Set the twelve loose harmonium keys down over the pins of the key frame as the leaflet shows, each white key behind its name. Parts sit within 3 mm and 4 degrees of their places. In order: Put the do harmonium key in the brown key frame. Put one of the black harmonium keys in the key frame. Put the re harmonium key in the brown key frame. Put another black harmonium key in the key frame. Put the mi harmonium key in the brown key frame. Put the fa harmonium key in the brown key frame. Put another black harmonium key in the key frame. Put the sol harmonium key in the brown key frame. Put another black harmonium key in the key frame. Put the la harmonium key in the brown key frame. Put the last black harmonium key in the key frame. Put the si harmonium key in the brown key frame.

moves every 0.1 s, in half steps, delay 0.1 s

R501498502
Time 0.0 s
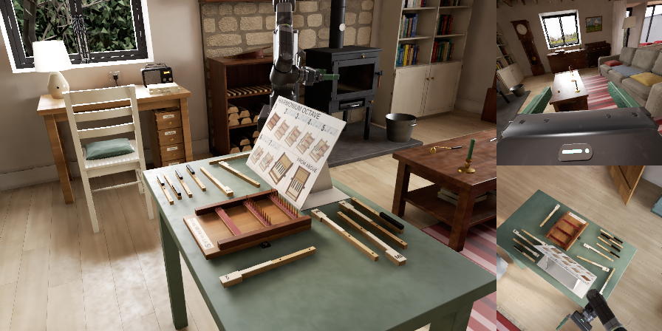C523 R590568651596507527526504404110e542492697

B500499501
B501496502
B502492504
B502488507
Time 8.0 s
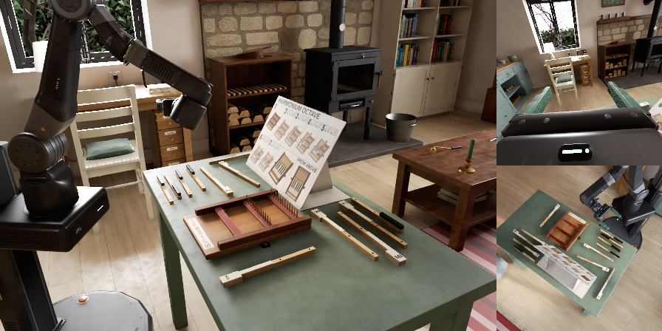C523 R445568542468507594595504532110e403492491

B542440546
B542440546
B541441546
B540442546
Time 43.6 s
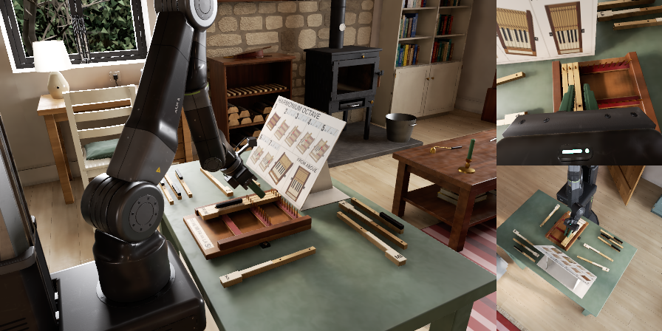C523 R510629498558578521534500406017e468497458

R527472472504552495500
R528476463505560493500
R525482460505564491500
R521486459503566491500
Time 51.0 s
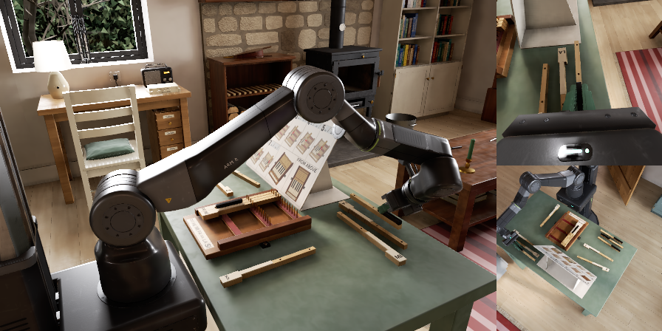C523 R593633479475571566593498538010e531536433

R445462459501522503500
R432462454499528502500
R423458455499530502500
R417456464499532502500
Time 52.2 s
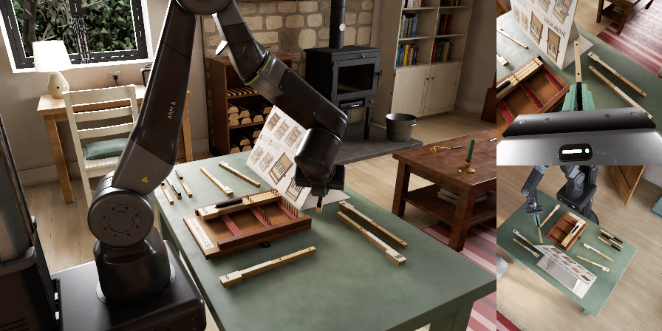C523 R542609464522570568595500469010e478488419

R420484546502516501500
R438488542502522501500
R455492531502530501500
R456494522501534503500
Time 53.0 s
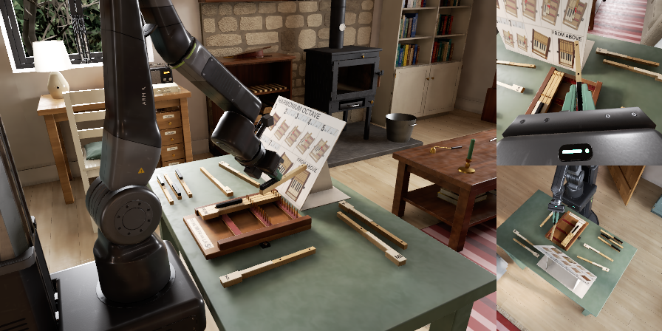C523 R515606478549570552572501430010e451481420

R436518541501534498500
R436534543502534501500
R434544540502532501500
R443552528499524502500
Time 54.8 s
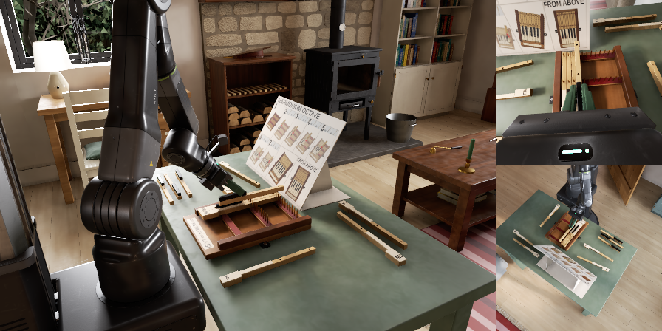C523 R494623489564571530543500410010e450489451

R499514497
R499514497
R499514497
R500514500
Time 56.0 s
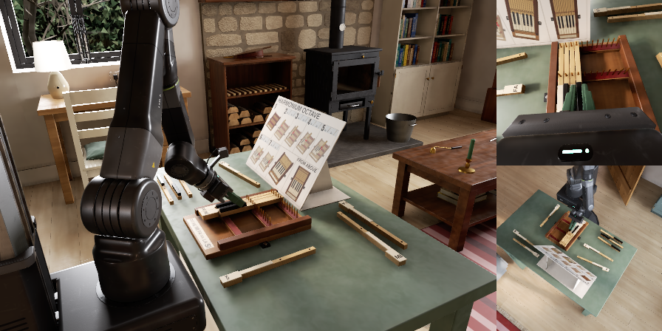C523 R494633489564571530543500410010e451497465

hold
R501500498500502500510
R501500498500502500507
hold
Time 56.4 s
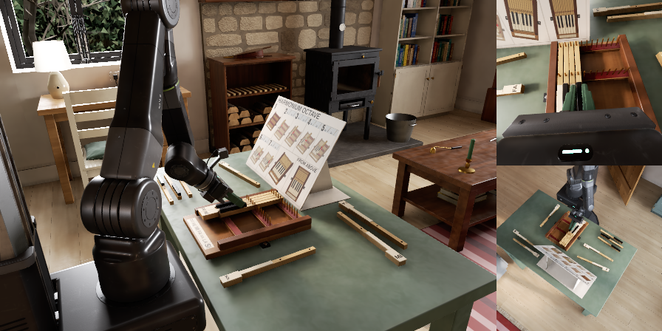C523 R494633489564571530542500409017e451497465

hold
R501496498
R501484498502498501500
R505466498504496501500
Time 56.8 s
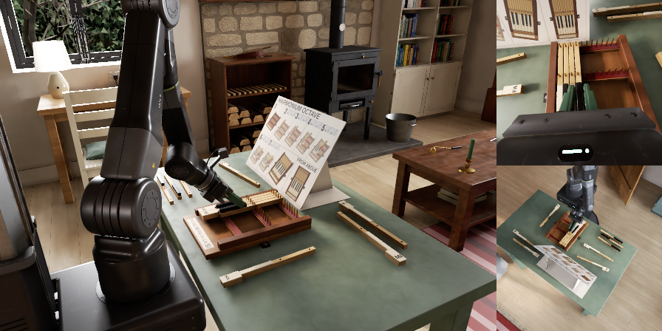C523 R494631489564571530543500409017e451496463

R512446496504494499500
R518432496506488500513
R529418496507480498500
R543410492506474496500
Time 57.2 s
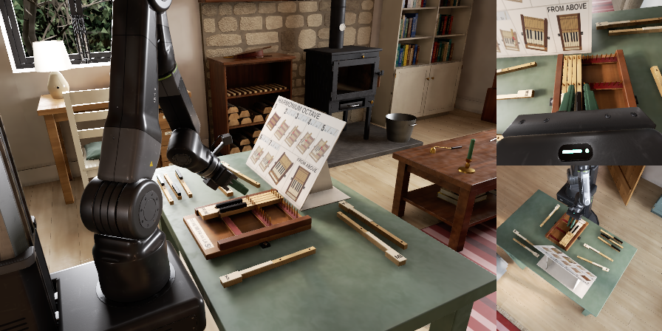C523 R498617489561569539551504414017e450486441

R557414489506472494500
R566422488505472493500
R564442489502474494500
R559460489501480496500
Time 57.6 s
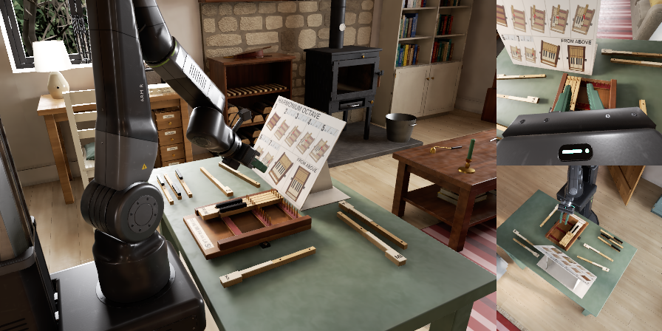C523 R511601486553565554568504427030e447481420

R557468491501482496500
R568472488500476494500
R582478485500468494500
R585486484499466496500
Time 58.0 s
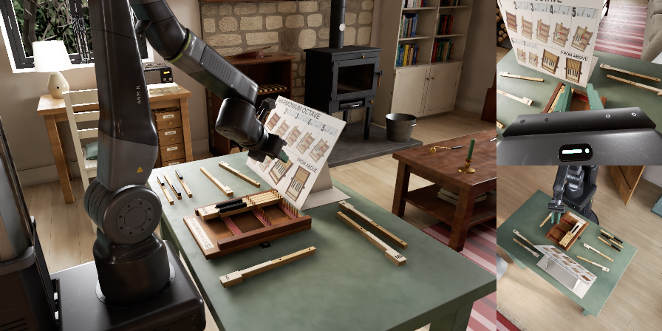C523 R527595484544563564581502442030e452481418

R576496483496464494500
R569506485496464494500
R565514485495464496500
R562520486494464498500
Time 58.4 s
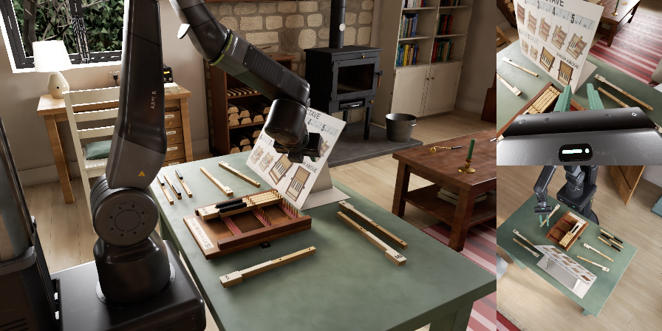C523 R543596480527564572594498467030e469485421

R560524486494464498500
R559530485494464498500
R557536484496464501500
R554544485496464501500
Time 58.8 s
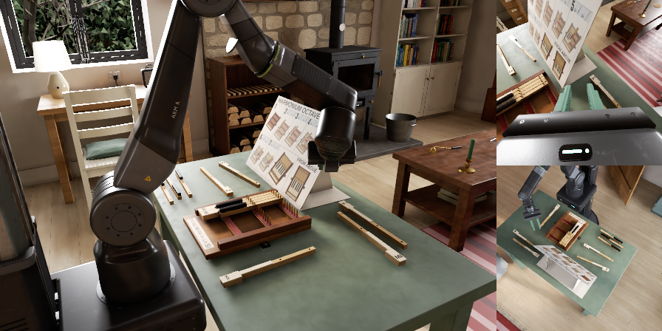C523 R557602477506567574600496495030e489494424

R553552483494464500500
R552560485493466502500
R550568484495466502500
R543574486497468503500
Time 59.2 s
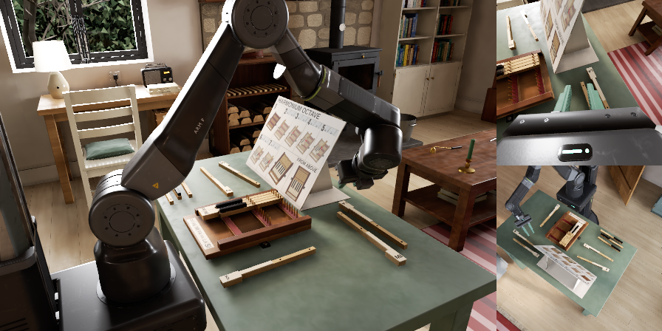C523 R569616474485570570597498522030e510509427

R534574489497472503500
R520562492497478501500
R508546495498486499500
R503524499500494500500
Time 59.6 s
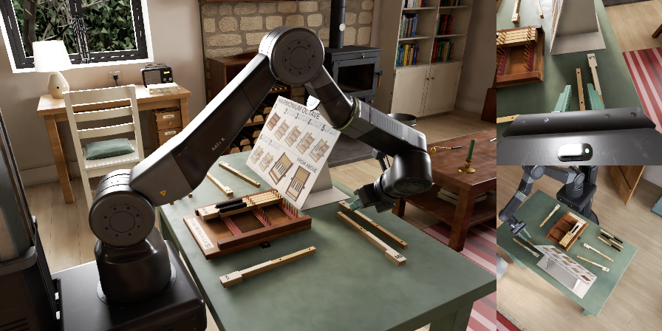C523 R574630472472571565592500539030e522523429

R500508500500498500500
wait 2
R497498501
hold
R497498501
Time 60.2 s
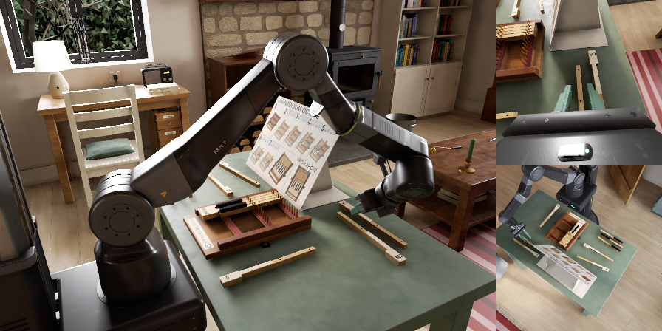C523 R574631472472571565592500540030e523524429

R495496502
hold
R497498501
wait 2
R496518505
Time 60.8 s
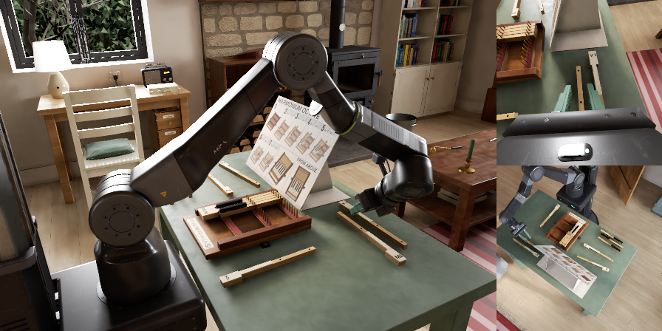C523 R574631472472571565592500540030e523524430

R495538509
R494542511500498500500
R495536509
R495526507
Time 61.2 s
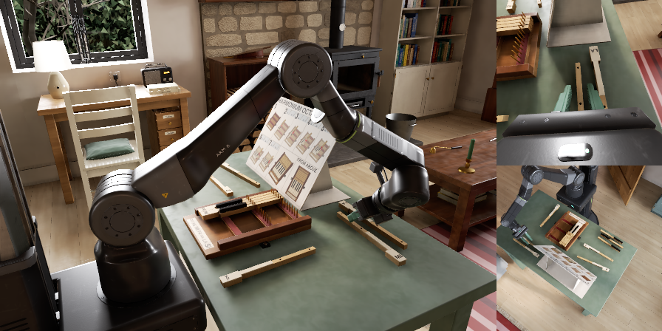C523 R573640474471571565591500541030e526529431

R496516505
R497508503
hold
hold
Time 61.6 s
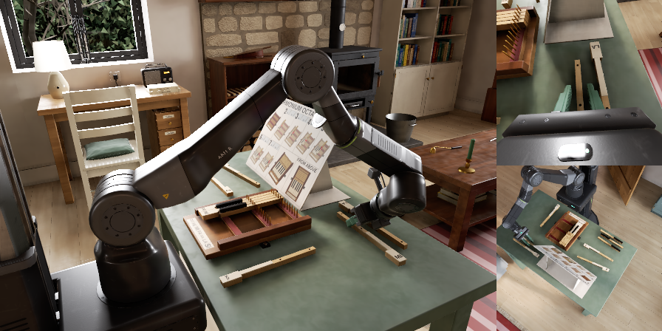C523 R573642475471571565591500541030e527530432

R498498499500500500470
hold
hold
hold
hold
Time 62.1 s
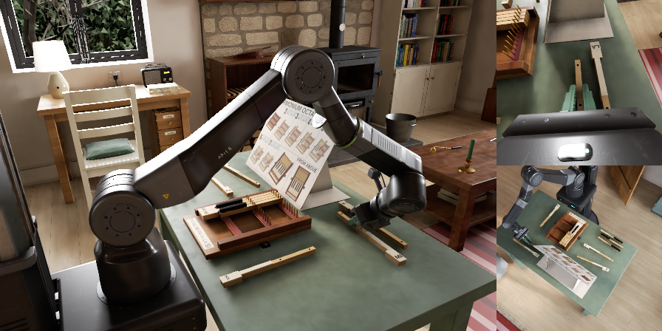C523 R573642475471571565591500541011e527530432

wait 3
R496486501501502498500
R489474502501506498500
R475464499500516500500
R460458498502526501500
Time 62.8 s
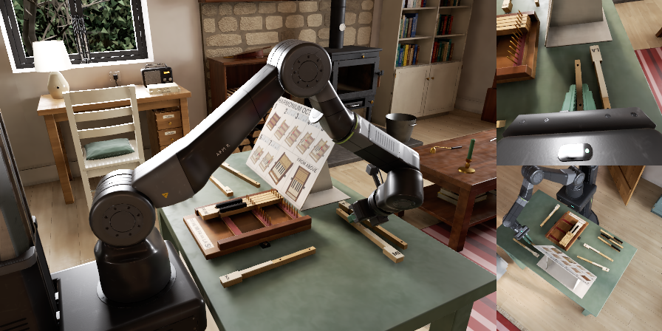C523 R571638475476571566594500535011e523524431

R447458500502536501500
R436460500500544500500
R427464501499550502500
R420468503497554503500
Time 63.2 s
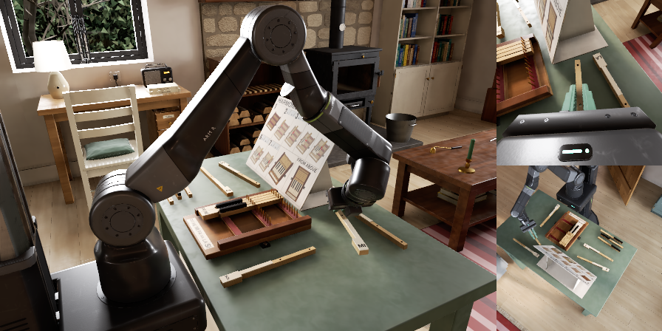C523 R557629475498570571600500502011e508508428

R420470503494554504500
R422472504494554504500
R421474508492554504500
R417476513492552504500
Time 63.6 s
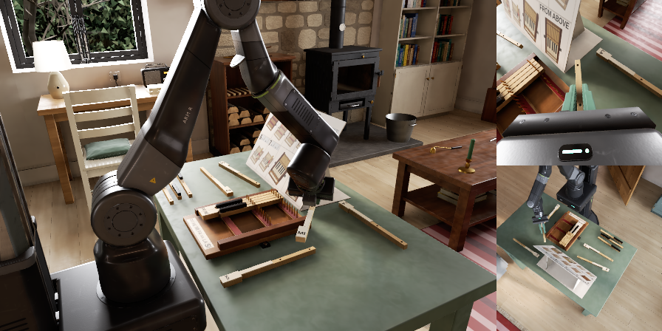C523 R540623476525574563592502460011e487494429

R419478518492548504500
R420480520493546502500
R436484519496536499500
R459492515499524497500
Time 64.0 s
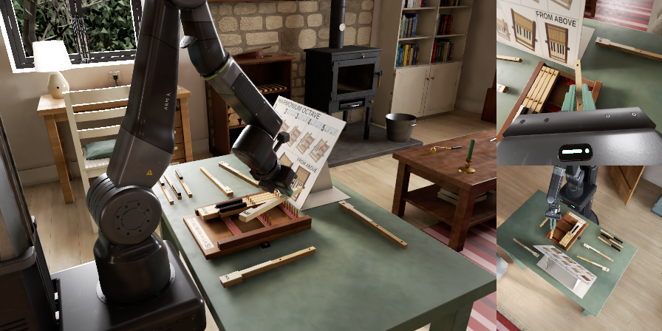C523 R523619480544577547573500432011e467487431

R474502508497516501500
R477506505497512501500e482500519
R483498513501512498500e476500525
R485494518504512495500e480500520
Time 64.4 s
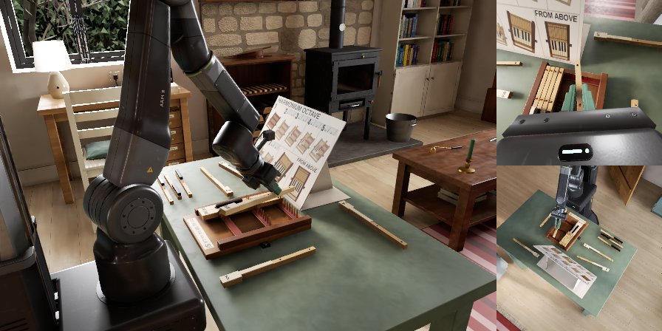C523 R518619482549577542565499424011e463486435

R482496515503512497500
R481498512501514498500
R480502514501514498500
R477514530504522495500
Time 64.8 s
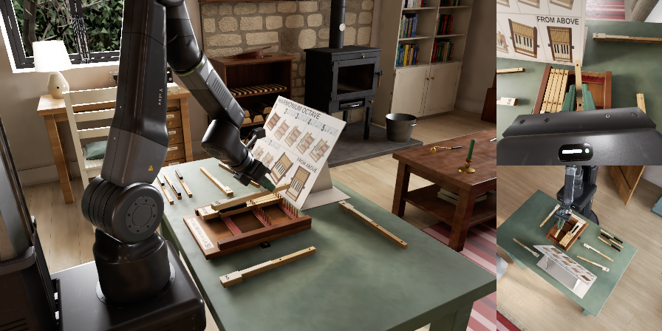C523 R514619486555575537557499418011e460486438

R474524544507528492500
R484530539506522494500
R497528520503512497500
R501516504
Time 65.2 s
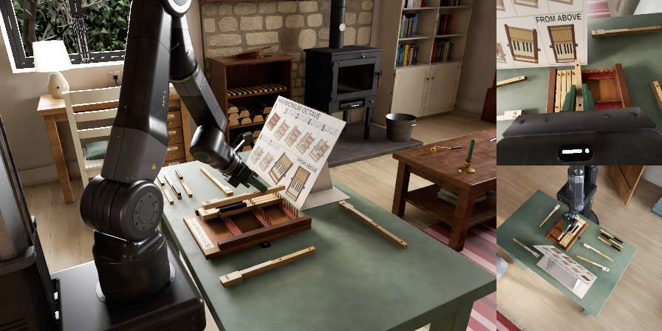C523 R511625493564571530543500410011e460492453

hold
hold
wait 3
R501500498
R501500496
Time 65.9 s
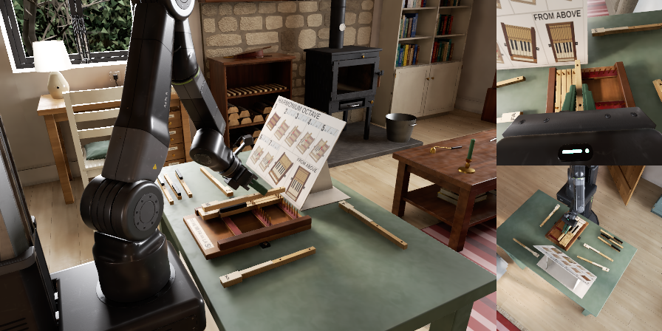C523 R511625493564571530543500410011e460492454

R501500496
hold
hold
R499506497
R499512497
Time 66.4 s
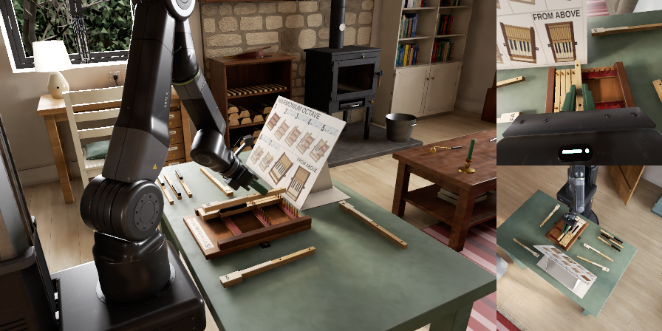C523 R511626493564571530543500410011e460493455

R498514499
R500514500
R501514498
R501514496
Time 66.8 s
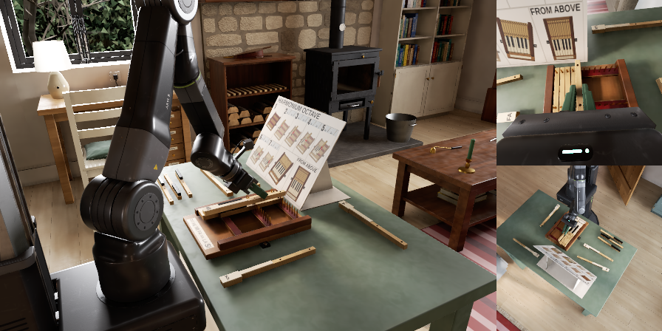C523 R511629493564571530543500410011e461495459

R499514497
R499514497
R501514498500502500500
R500512500
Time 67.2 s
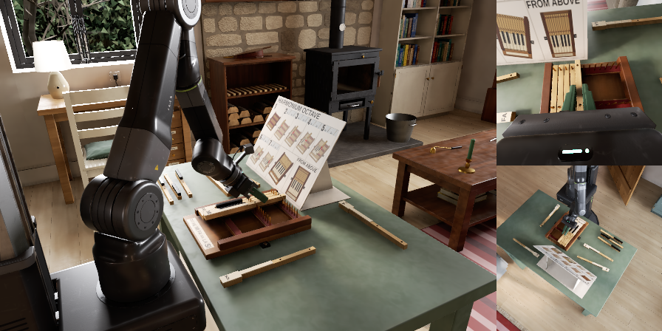C523 R511633493564571530542500409011e462498464

R498506499
hold
hold
hold
